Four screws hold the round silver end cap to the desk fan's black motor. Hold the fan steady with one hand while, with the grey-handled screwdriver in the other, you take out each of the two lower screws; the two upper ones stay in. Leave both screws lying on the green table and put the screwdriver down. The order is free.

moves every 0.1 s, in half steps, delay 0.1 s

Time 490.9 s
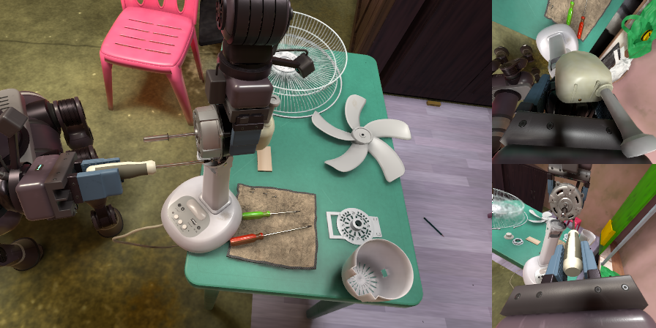C559 R468605304597504524521436426025e341594269 L508601322496597476525478406074e488531413

R510490503379494471500e524438484
R508490503380494470500e529424486
R509490505380494470500
R508490503378494469500
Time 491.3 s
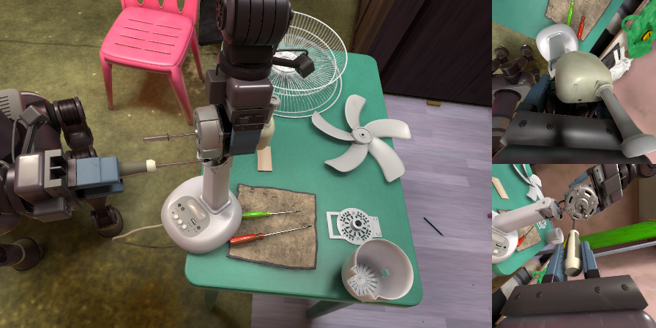C559 R468604304597505524504400501025e344582265 L508601322496597476526478406074e488531413

R506490504378494469500e543404505
R507492502380494468500e544408513
R507494502380494468500e546414523
R509494505380494468500
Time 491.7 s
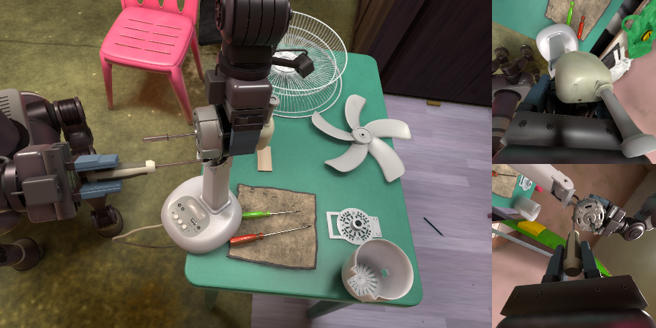C559 R468604305597506525484436576025e351562264 L508601322496597476525478406074e488531413

R507494508378496469500e548426539
R507494508378496469500e548430545
R507496508382494467500e549438552
R509498507394494471500e544452551
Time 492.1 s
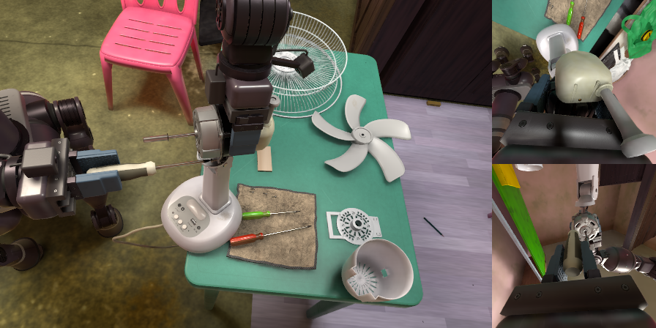C559 R468604306597506524475519595025e359547271 L508601322496597476525478406074e488531413

R507498508412496475500e535466544
R499498503447498485500 L490496496498504505500
R493496498487498494500 L492496497500502504500
R493496492542500507500 L495496498500502504500
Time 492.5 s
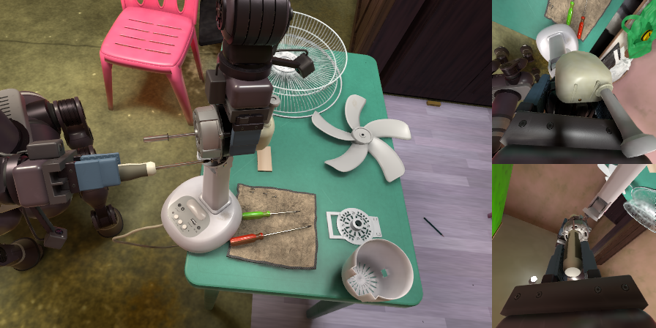C559 R467604306597506523480573565025e365538278 L508601322496597476525478406074e488531413

R496498489587504519500e465538456
R498496490610506527500e460550453
R500496494614504528500e459558456
R499498492616504527500
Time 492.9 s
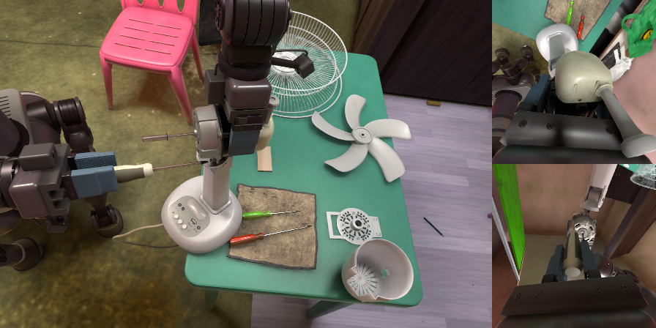C559 R467604305597505524475530592025e360545271 L508601322496597476524478406074e488531413

R497502493616506527500e459572467
R498500494616506527500e462572474
R498498501614506528500
R500502500614506528500e463586489
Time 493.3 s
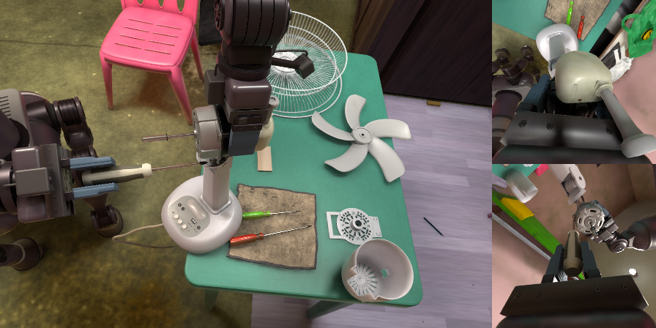C559 R467603304597505525481448583025e351559264 L508601322496597476524478406074e488531413

R501502497616506527500
R500506500616506527500e466596507
R498508501616506527500
R498506501614506526500
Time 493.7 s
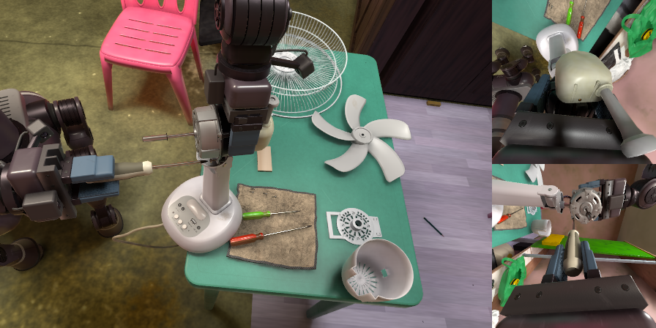C559 R467604304597505524501401516025e344578263 L508601322496597476524478406074e488531413

R498506501614506526500e481564518
R499504503614506526500
R500504504614504528500
R498504505614504528500
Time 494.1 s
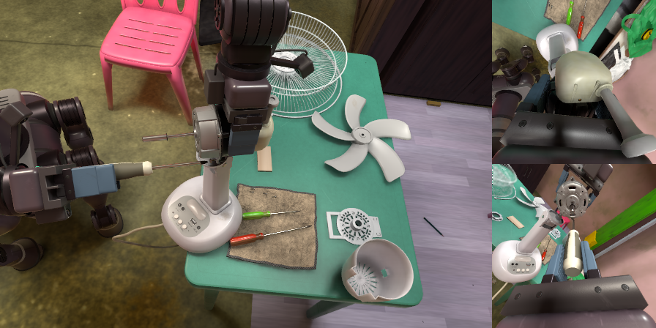C559 R467605304597504524518423439025e340592267 L508601322496597476524478406074e488531413

R498502505614506526500
R496500506614506526500
R496498506614506528500
R498496505614506528500
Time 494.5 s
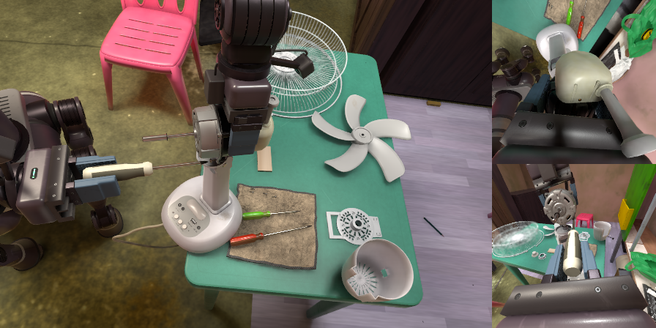C559 R467606305597504524524498403025e339598270 L508601322496597476524478406074e488531413

R500496504609506525500
R500498504584504521500
R498498501555502513500
R498498501526500505500
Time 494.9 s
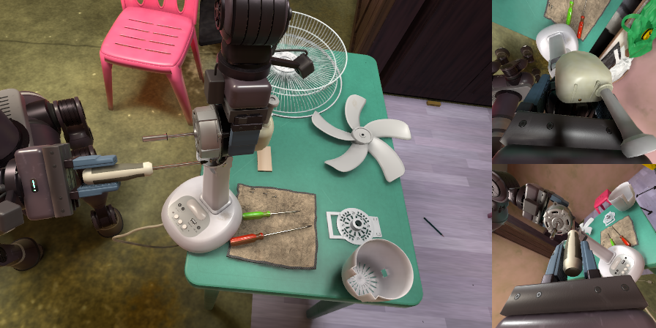C559 R467605306597505523514568428025e338601272 L508601322496597476524478406074e488531413

R498500501509500501500
hold
hold
R504500500
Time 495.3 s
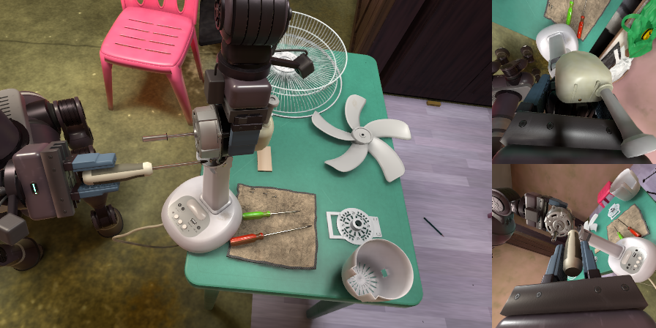C559 R467605306597504524512577437025e338602272 L508601322496597476524478406074e488531413

R508500503
R509498505 L493496498
R509498505497500499500 L490496497498502507500
R509498505478498494500
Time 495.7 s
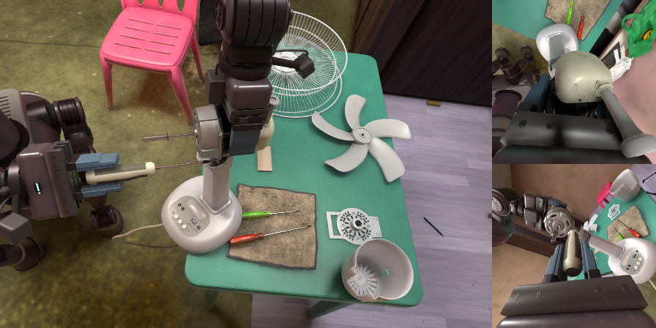C559 R468605306597504523512576436025e339602273 L508601322496597476525478406074e488531413

R508498503454498488500
R508498503429496483500e511482496
R507500502409494478500
R509500501393494474500
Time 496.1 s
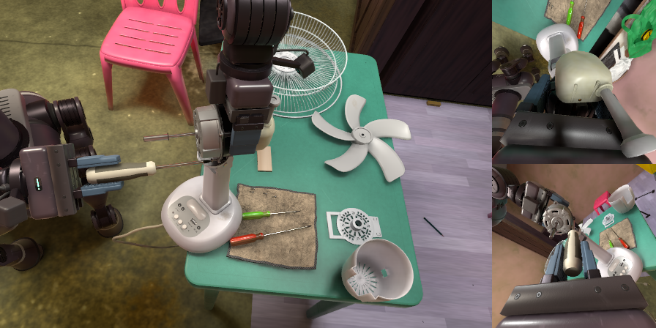C559 R468606306597504523517554418025e339601272 L508601322495597476525477406074e488531413

R508498499383494471500
R508496499379494471500
R508496499379494471500e515470490
R508494499380494470500e516470491
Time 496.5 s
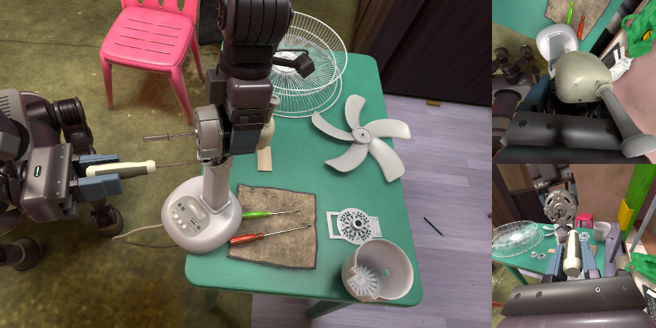C559 R468606305597504524524475406025e340597270 L508601322495597476525478406074e488531413

R509492501379494471500e517460489
R509492501379494471500e519454488
R508492503380494468500e523444487
R508490503380494468500e529426486
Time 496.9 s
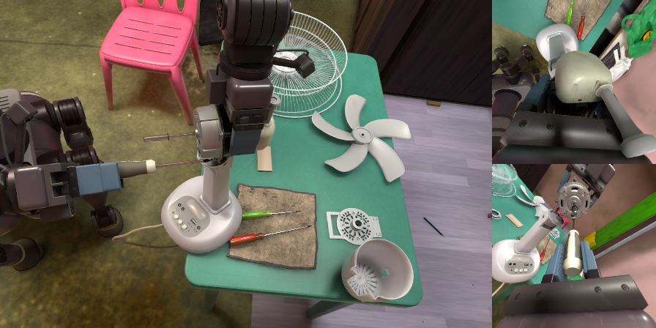C559 R468605304597504524514410460025e342589267 L509601322495597476525478406074e488531413

R508488503378494469500e536410488
R506488504378494469500e539404495
R506490504380494468500e541408505
R506490504380494468500e541414516
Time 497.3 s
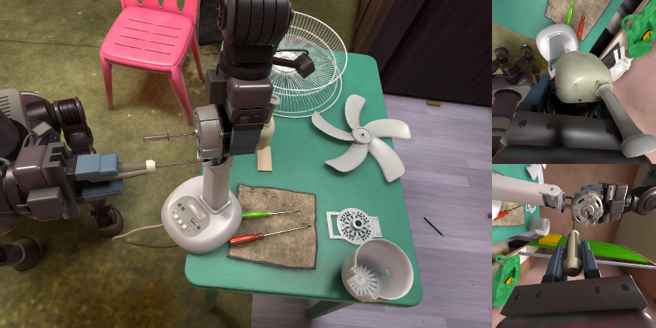C559 R468604304597505525494410543025e348571263 L508601322495597476525478406074e488531413

R506492504380494468500e542420524
R507494506380494468500e544424530 L488496496
R507494506380494468500e547430537
R507496508380494468500e546434544
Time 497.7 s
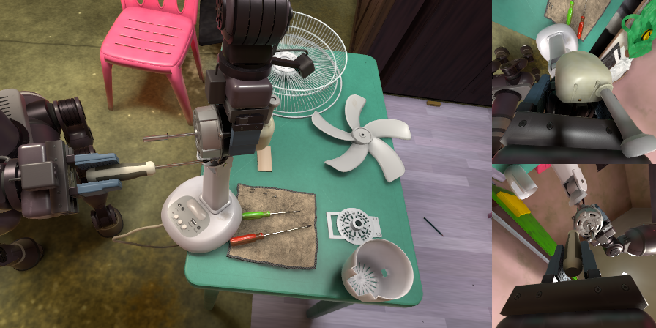C559 R468604305597506525477476594025e355554267 L508601322496597476525477406074e488531413

R507496508382494467500e546440551
R508498510394494471500e541454548
R507498508413496476500e535464544
R500498504447496485500e519478525 L491496495500502504500
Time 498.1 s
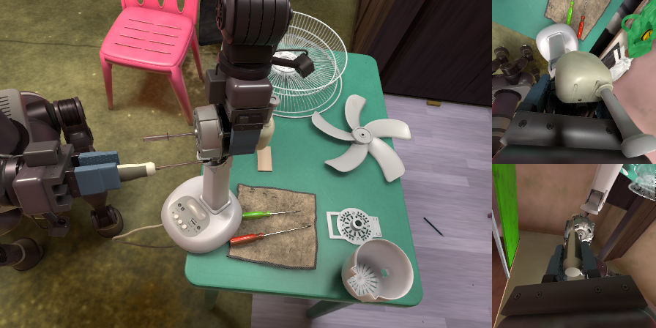C559 R468604306597506524477556580025e363541275 L508601322495597476525477406074e488531413

R491496499487498494500 L494496496
R491496495542500507500
R496498489587504519500e466538458
R498496490610504527500e460550453
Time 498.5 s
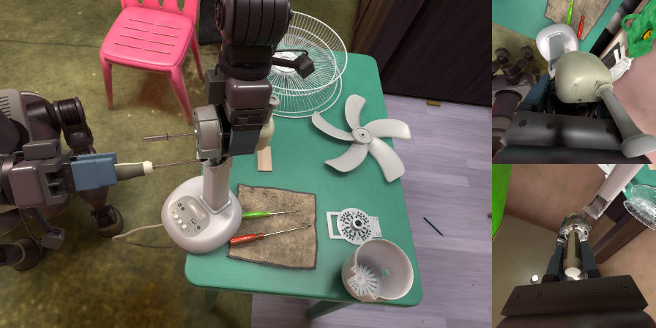C559 R467604306597505524478565573025e364540276 L508601322496597476524478406074e488531413

R499496492614504528500e459558456
R499498492616506527500e458566461 L496496500
R500500494616506527500e461572466
R499500496616504527500
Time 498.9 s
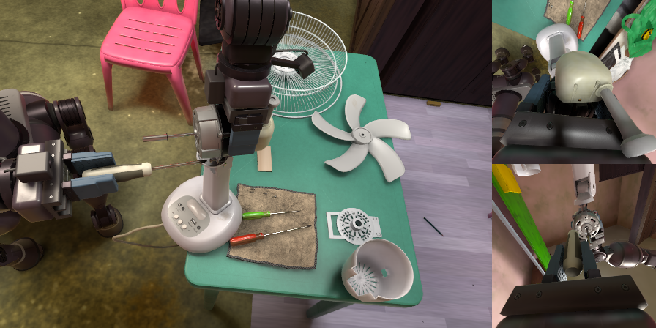C559 R467604304597505525476488596025e356551267 L508601322496597476524478406074e488531413

R497500499614504528500e462578481
R499500498614506528500
R500502500614506528500e467586498
R500508500616506527500
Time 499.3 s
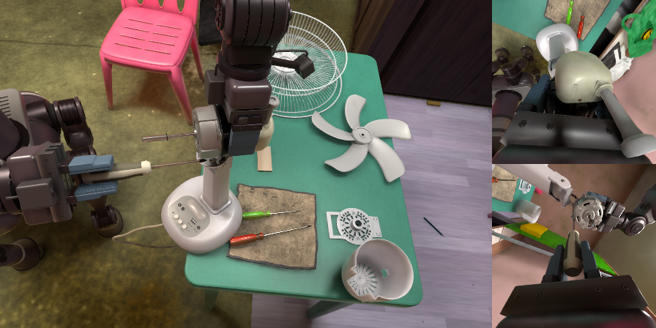C559 R467603304597504525490417555025e348567263 L508601322496597476524478406074e488531413

R500506500616506527500
R498506501616504527500e475582519
R498504501614504526500
R499504503614506526500
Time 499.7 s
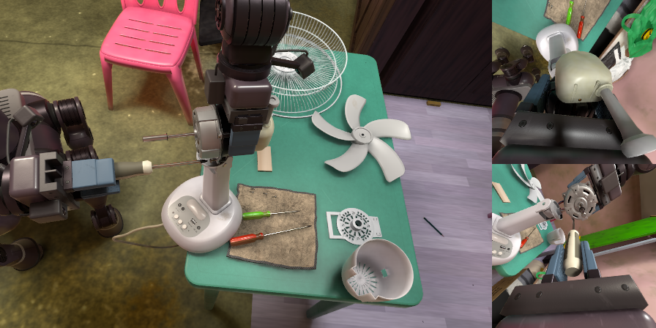C559 R467605304597504525510404475025e341586265 L508601322496597476524478406074e488531413

R498504505614506528500
R498502505614504528500
R498502505614504528500
R498502505614506528500
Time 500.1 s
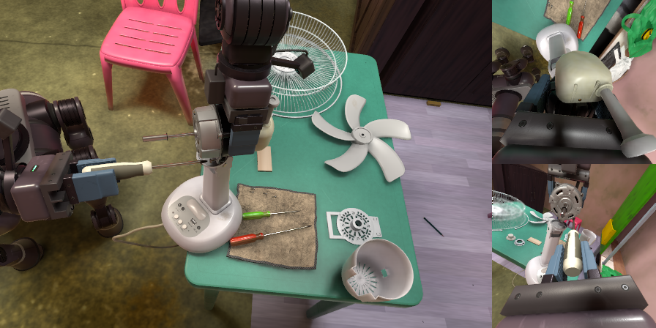C559 R467606304597504524523457413025e339595269 L508601322496597476524478406074e488531413

R498500505614506528500
R498498505614506526500
R498496505609504525500
R497496503584502521500
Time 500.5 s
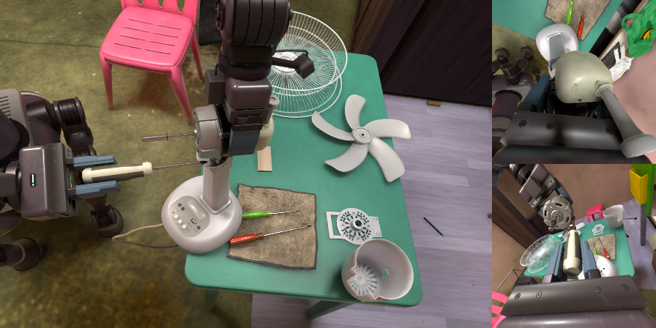C559 R467606305597504523520539410025e338600271 L508601322496597476524478406074e488531413

R498498501555502513500
R499498498526502505500
R500498500
R498498501500500500500
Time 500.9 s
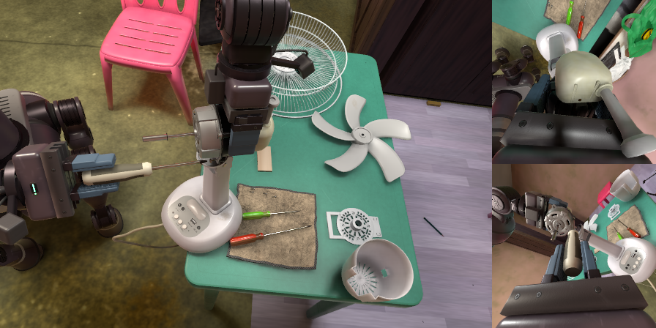C559 R466605306597504524512576436025e338602272 L508601322496597476524477406074e488531413

R498500501
hold
R504500500
R509498501
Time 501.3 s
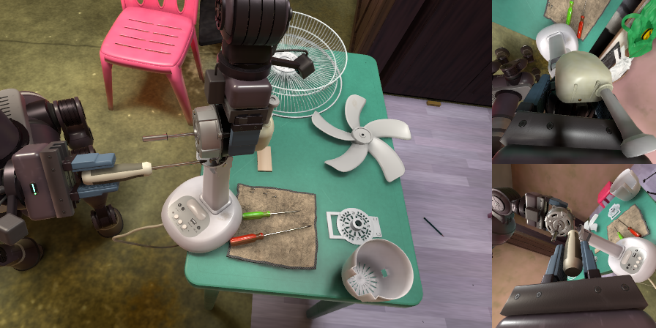C559 R466605306597504524512576437025e338602272 L508601322496597476524477406074e488531413

R510496504 L493496498
R509496505497500499500 L490496497498502507500
R509498505478500494500 L488496496
R508498503456498487500
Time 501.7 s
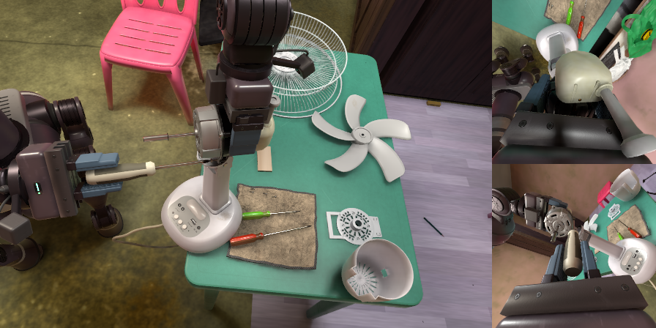C559 R468605306597505524512576436025e339601272 L508601322495597476525478406074e488531413

R509500501431496482500
R509498501409496478500
R509498501392496472500e512480493
R508498499383494471500e512478493
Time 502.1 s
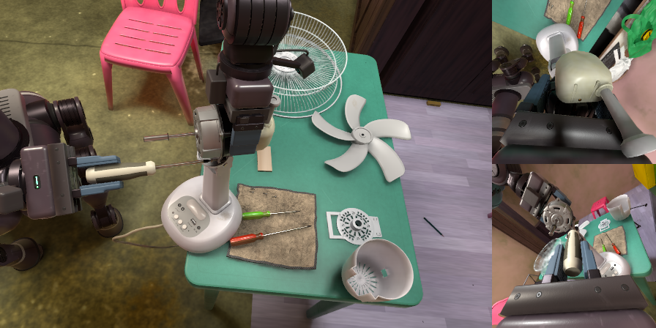C559 R468606306597504524520538410025e339599271 L508601322495597476525478406074e488531413

R510496498376494470500e512476493
R510494498376494470500e513476495
R509494501380496468500e515472494
R509492501380494468500e516464491
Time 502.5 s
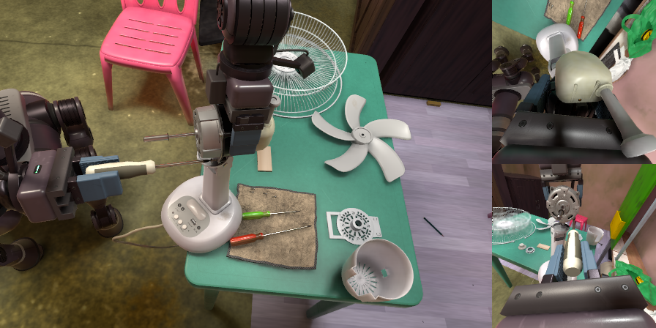C559 R468606305597504524524455414025e340594269 L508601322495597476525478406074e488531413

R509490501380494468500e520456490
R510488503378494469500e525442488
R509488505380496468500e530428490
R509488505380496468500e536414494
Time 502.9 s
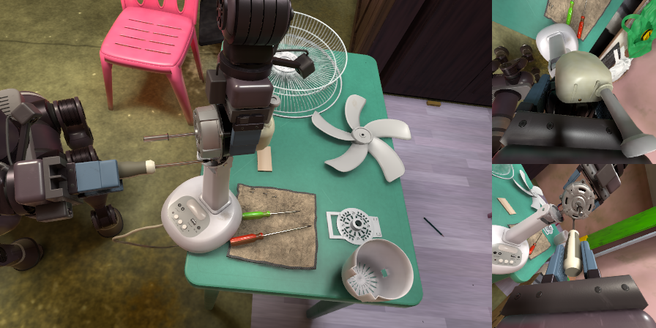C559 R468605304597505525510402480025e343584265 L508601322495597476525478406074e488531413

R508488503380494468500e539408502
R505490502380492468500e540410508
R506492504380494468500e543416517
R506494504380494468500e545422525
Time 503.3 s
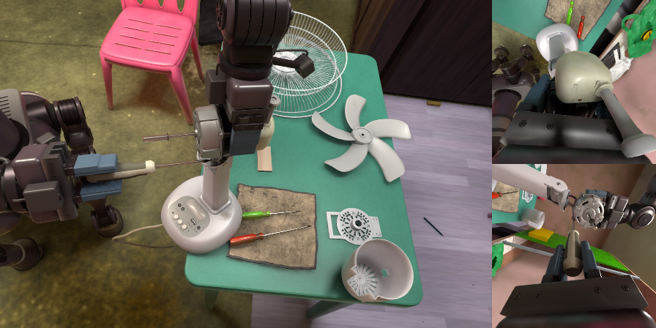C559 R468604304597506525489421561025e350565264 L508601322495597476525478406074e488531413

R509494505380494468500
R507494506380494468500e546430540
R507496508380496468500e549432547
R508498510382496469500e547438554
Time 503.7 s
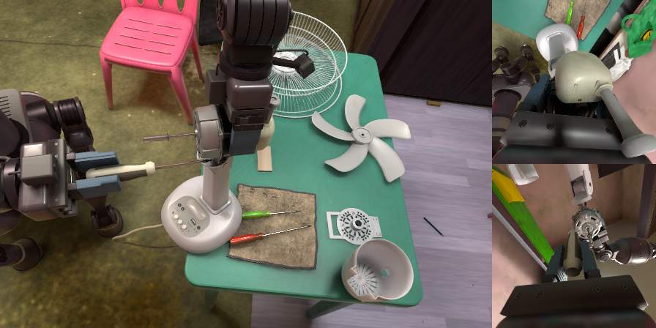C559 R468604305597505525475497597025e358549269 L508601322495597476525478406074e488531413

R508498510392496472500e542454552
R507498506411496477500e527472536
R499500503447496487500e507494508 L490496497500504504500
R492500497487498494500 L492496497500502504500
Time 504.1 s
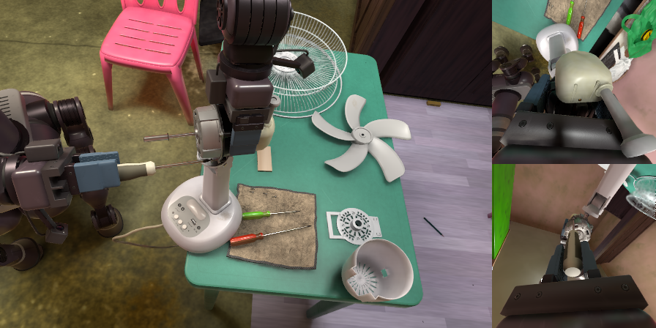C559 R467604306597506524479568570025e365539278 L508601322495597476525477406074e488531413

R493498494542502509500 L495496498
R494496491588504521500 L497496499
R496496491612504527500 L497496499500500504500
R498498490614506526500e457566457
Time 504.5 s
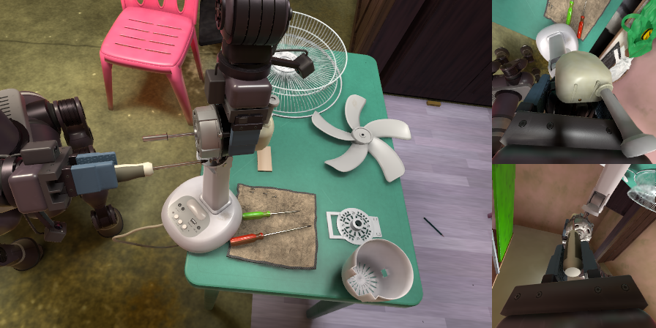C559 R467604306597505524476549584025e361543272 L508601322495597476524477406074e488531413

R499498492614506526500e461566468
R500498496616504527500e462570474
R499500496616504527500
R497502499616506527500
